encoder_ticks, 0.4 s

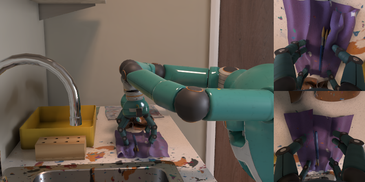R joints 112 46 -65 89 99 -102 -112, 510 -65 29, -9 0 -100, -100 -1 9, 70, tips 0 -45 146, 12 43 146, -12 43 147. L joints 113 43 -66 87 -82 101 70, 511 45 28, -8 0 -100, 100 0 -8, 70, tips 0 44 145, 12 -43 146, -12 -43 146. Torso joints 392. Base. Camera 637 1159 412, -11 -98 -18, -99 11 -1
3322,2575,1314,3061,3170,891,777,70,0,-45,146,12,43,146,-12,43,147,3336,2540,1302,3039,1112,3197,2842,70,0,44,145,12,-43,146,-12,-43,146,392,0,0,2048

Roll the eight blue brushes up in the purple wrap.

3320,2577,1315,3069,3170,892,782,71,0,-45,146,12,43,147,-12,43,147,3334,2543,1303,3048,1113,3196,2849,70,0,44,145,12,-43,146,-12,-43,146,392,0,0,2048
